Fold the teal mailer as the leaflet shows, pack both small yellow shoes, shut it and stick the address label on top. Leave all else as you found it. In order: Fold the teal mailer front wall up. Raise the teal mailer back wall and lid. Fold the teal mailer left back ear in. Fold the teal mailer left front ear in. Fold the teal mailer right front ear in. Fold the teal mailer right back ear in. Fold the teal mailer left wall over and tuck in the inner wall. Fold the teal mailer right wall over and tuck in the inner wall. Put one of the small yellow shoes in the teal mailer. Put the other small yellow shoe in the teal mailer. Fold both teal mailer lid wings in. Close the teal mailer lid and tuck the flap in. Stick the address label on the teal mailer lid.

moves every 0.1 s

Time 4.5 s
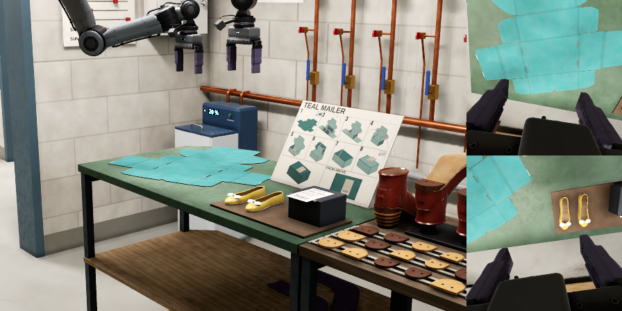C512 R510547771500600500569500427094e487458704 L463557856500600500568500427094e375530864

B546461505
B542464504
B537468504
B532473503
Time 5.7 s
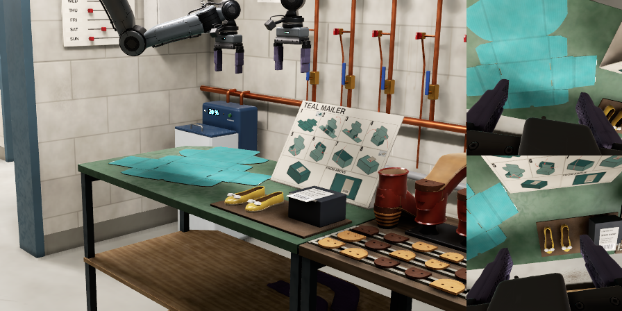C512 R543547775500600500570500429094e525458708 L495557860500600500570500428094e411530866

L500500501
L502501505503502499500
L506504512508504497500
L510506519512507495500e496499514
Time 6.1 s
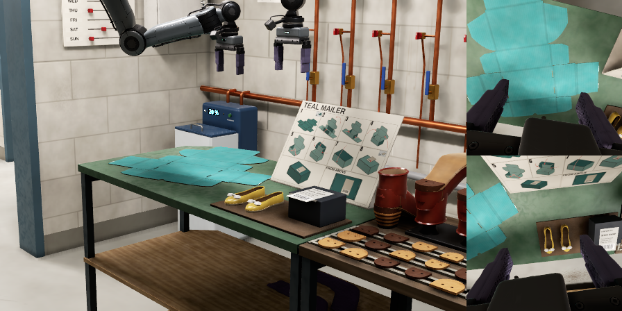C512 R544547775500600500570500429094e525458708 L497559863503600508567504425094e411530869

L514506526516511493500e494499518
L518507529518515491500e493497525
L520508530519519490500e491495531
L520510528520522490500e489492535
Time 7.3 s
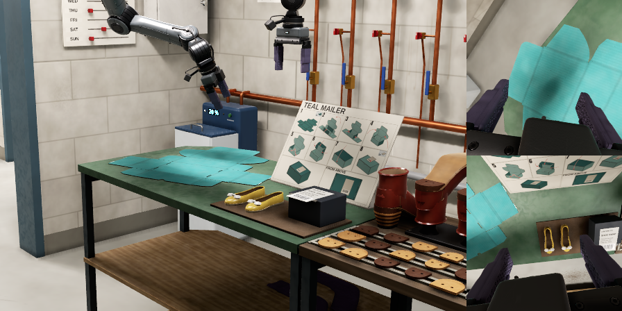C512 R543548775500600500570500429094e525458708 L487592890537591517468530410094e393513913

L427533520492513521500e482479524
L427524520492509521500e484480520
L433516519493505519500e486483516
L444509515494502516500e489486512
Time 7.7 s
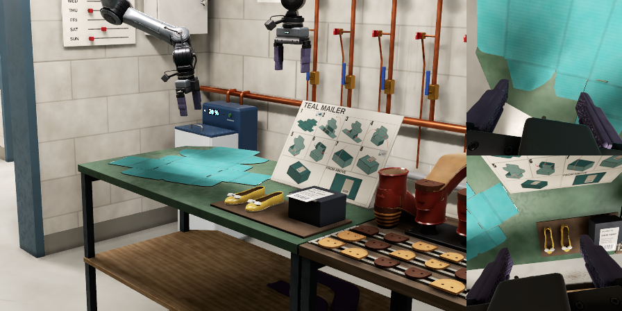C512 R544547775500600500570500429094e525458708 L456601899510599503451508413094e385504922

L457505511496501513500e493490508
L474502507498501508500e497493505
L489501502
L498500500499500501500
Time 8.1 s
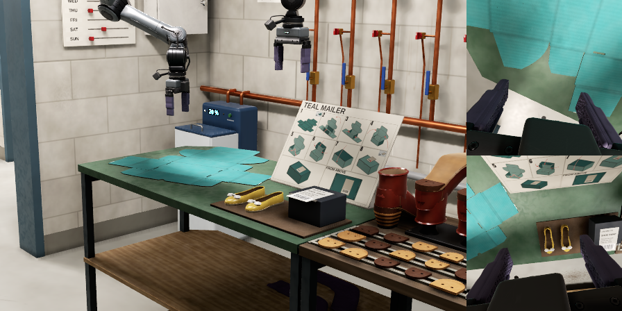C512 R544547775500600500570500429094e525458708 L446602901500600500450500413094e383501925

hold
hold
hold
R500501500
R499503499500499500500
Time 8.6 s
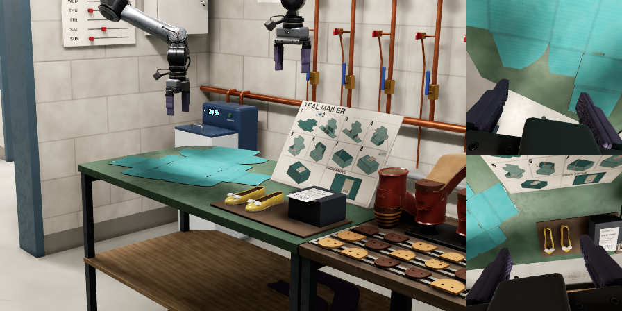C512 R544548775500600500570500429094e525458708 L446602901500600500450500413094e383501925

R499506497500498500500
R498510496500497499500
R496513495501496499500e493509495
R494517494501494500500e490514492
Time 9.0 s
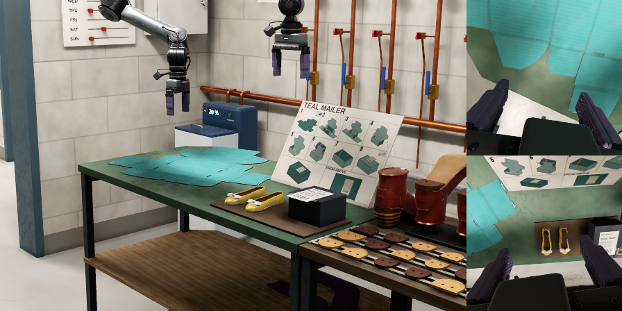C512 R542553773501600501574500433094e524460706 L446602901500600500450500413094e383501925

R493521493501493499500e489516493
R491524494501492499500e488518493
R486528495500490499500e488520493
R483530497501489499500e487522496
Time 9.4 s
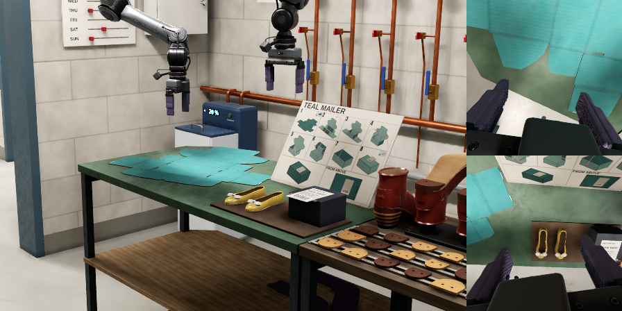C512 R537564770502600501583499444094e519468703 L446602901500600500450500413094e383501925

R479532499501488499500e486523496
R474535502500486500500e486528498
R470536505500485500500e484531500
R466535510501484500500
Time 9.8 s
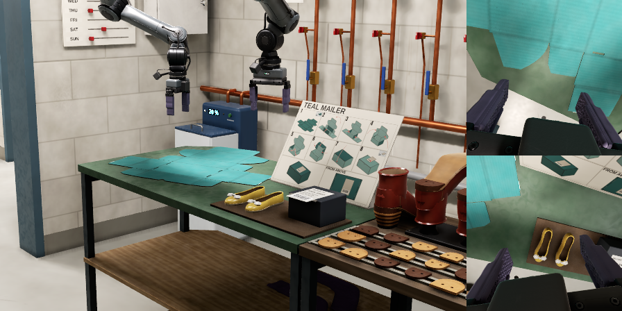C512 R525580772501600502593500463094e512480703 L446602901500600500450500413094e383501925

R461534514501482500500 L499500500
R458533518501480500500e486532508
R455530521500479501500e488531511
R452526524500478501500e487532514
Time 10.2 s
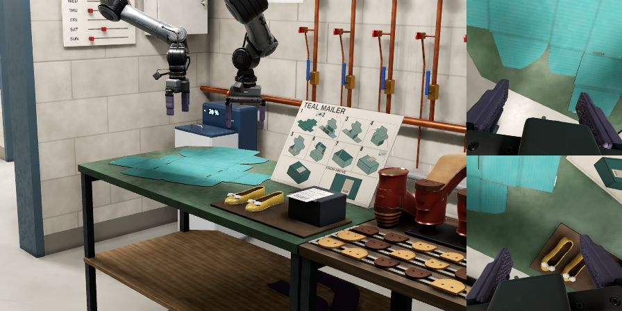C512 R506594780500600503600501494094e506495706 L446602901500600500450500413094e383501925

R450523527501477500500e488531516
R449519527501476500500e489530518
R450514527500476500500e490528521
R452510527500476500500e492526523
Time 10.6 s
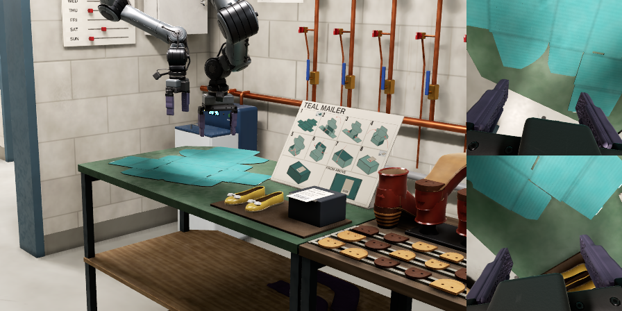C512 R483602792499600503595500531094e501508714 L446602901500600500450500413094e383501925

R453507526501476499500e493523523
R456504523501476499500e494521522
R460501520500477499500e495519523
R465499518500479498500e496516522
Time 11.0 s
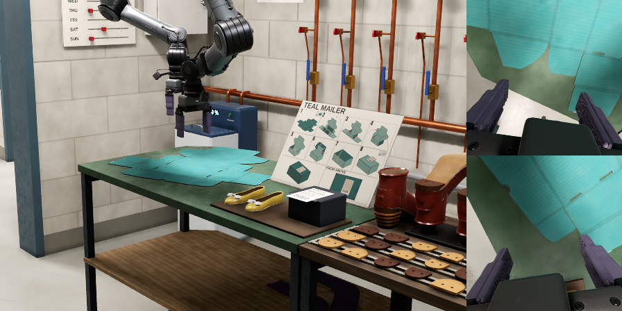C512 R464603802499600504578498562094e498518725 L446602901500600500450500413094e383501925

R469498515500481498500e496513520
R473498512500483498500e497511518
R478497510501485498500e498509515
R482497507500488499500e499507512
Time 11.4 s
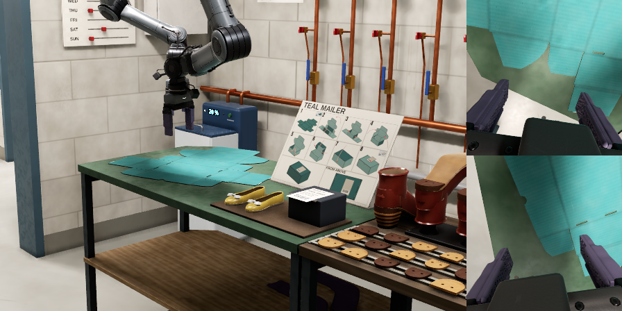C512 R453602807502600504560496580094e496523733 L446602901500600500450500413094e383501925

R487497504500490499500e499505510
R491498504500493499500e500503507
R496500502500497499500e499502503
R498500500e500501501
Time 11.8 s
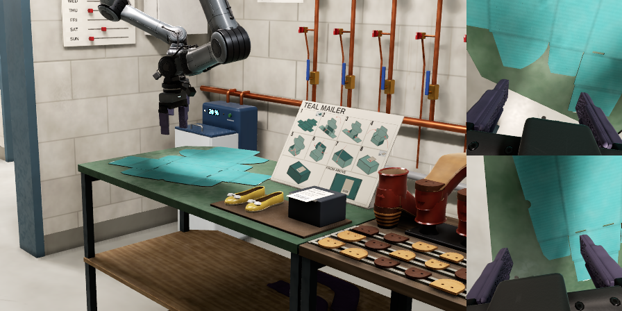C512 R450602809503600504552495585094e496525737 L446602901500600500450500413094e383501925

hold
hold
hold
R516509508500500501493
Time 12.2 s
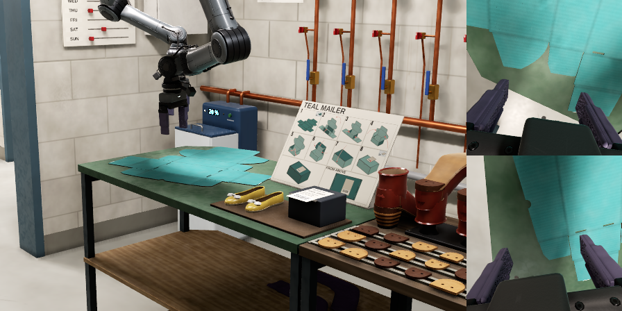C512 R450602809503600504552495585094e496525737 L446602901500600500450500413094e383501925

R534518517499499501485
R544522522
R547524524499499500476
R550524526
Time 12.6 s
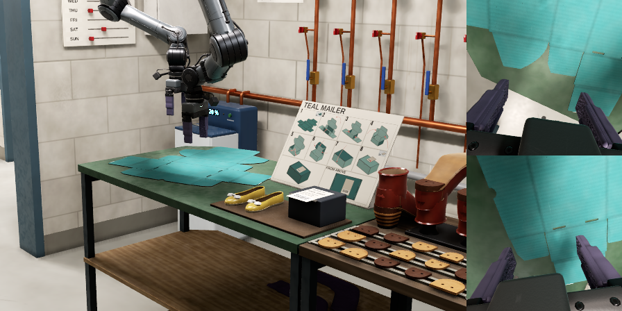C512 R470613819502600503551497586078e495527741 L446602901500600500450500413094e383501925

R550524526500499501477
R550524525499499501500
R550524524499499500491
R549525525
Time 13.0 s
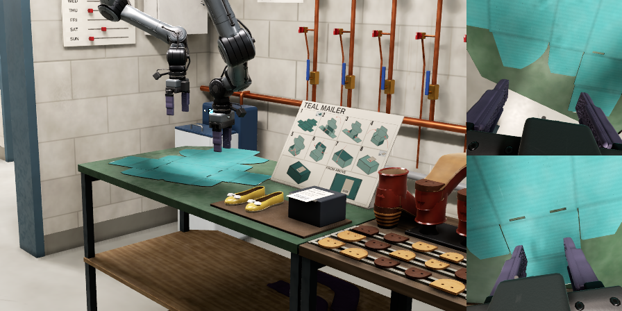C512 R493624830501600501550498587053e500528753 L446602901500600500450500413094e383501925

R549525525500499500492
R549524525499499500500
R547524524499500500495
R538526520499500500500
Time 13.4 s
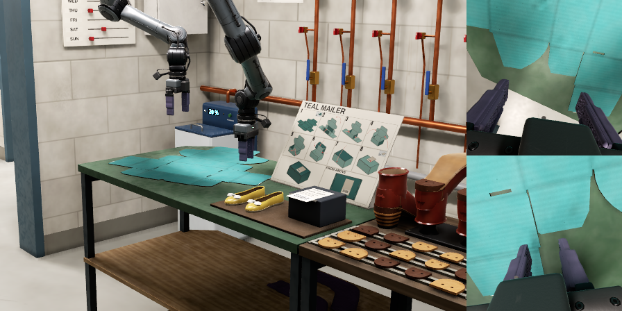C512 R514635841500600500549500587040e505527772 L446602901500600500450500413094e383501925

R527527514
R512524508
R498519503500500500500
R484512503
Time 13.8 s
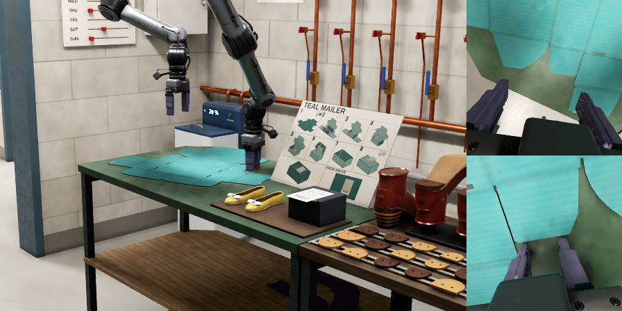C512 R517645845500600500549500587040e503525787 L446602901500600500450500413094e383501925

R476504506 L500502498
R470502508 L500514490498500496500
R468501507500501500500 L500527480495500491500
R468501506 L498536472494500489500
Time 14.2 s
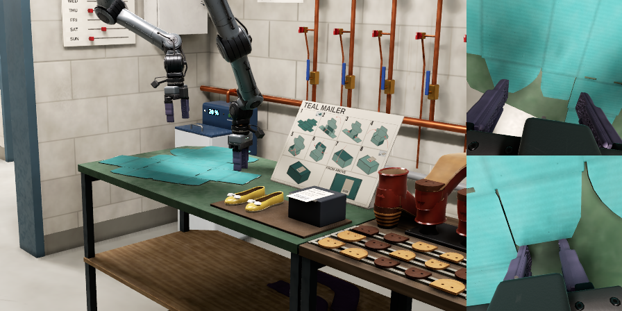C512 R505645848500600500549500587040e499528787 L447610895508600495450500413094e380504923

R471499506 L499540469493500487500
R482487502 L499540468492500486500
R493476497500501500506 L499539469493500487500
R486480488 L502539469493500487500e495519480
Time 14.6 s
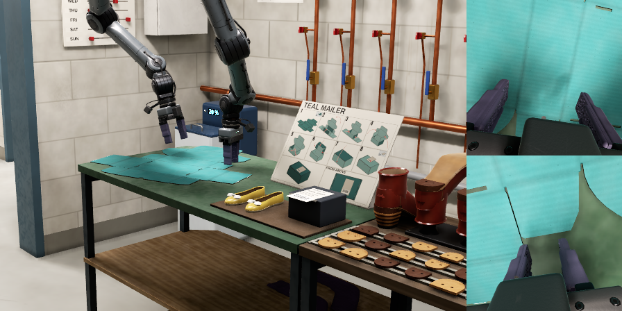C512 R497638849500600500550500586040e498529781 L446628881527595484450500413094e373512915

R467491481501501500513 L501538472493500488500
R455499477 L498534482496500492500
R455502476501500500519 L499527490498500496500
R457503478501501499500 L501517497
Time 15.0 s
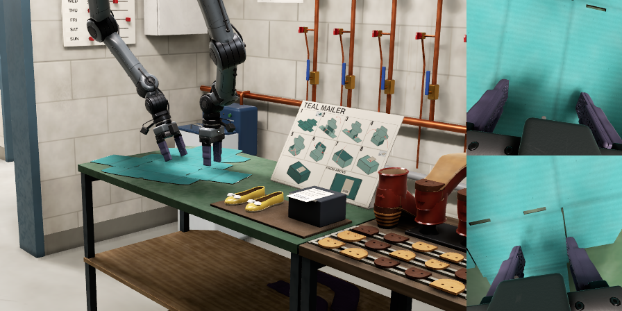C512 R479637839501600502551498586059e494532768 L446641875536591479450499413094e375520907

R456503478501501499506 L499510499
R455503478 L497507498
R456504477500501500507 L497508497
R456504476501501500500
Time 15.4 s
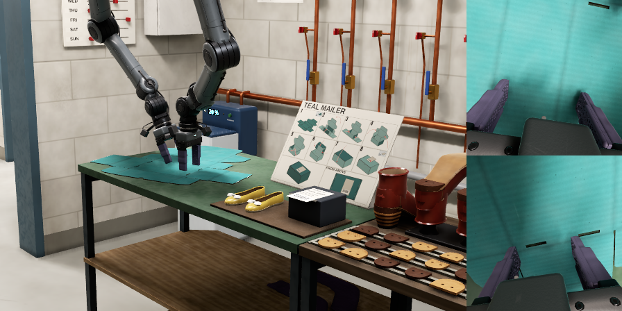C512 R459639829501600502552497585072e489533761 L446643875537590478450500413094e376521905

R455503476501501500506 L497509496
R456503476
R456503477501501499505
R458502477
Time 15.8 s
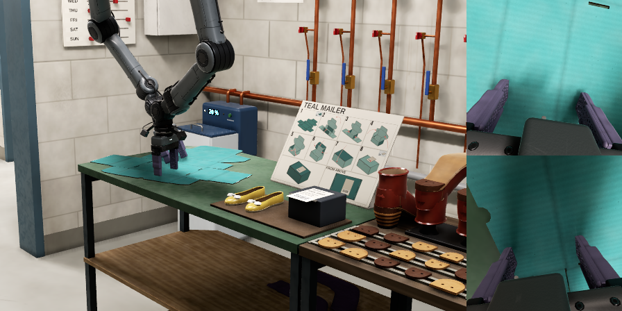C512 R439640819502600504553495584083e484534758 L446643875537590479450500413094e376521905

R463502479
R479501487
R493500495
hold
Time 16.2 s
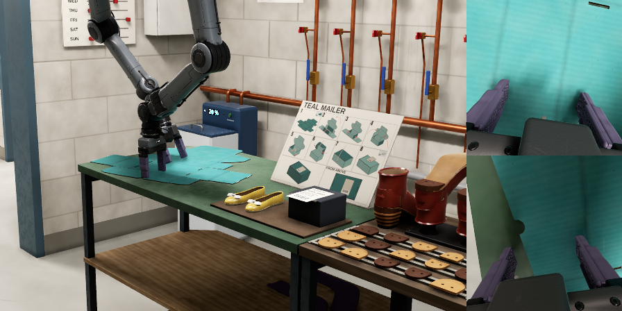C512 R431641815503600504553495584083e481535758 L446643875537591479450500413094e376521905

hold
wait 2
R500500497
R500500496
hold
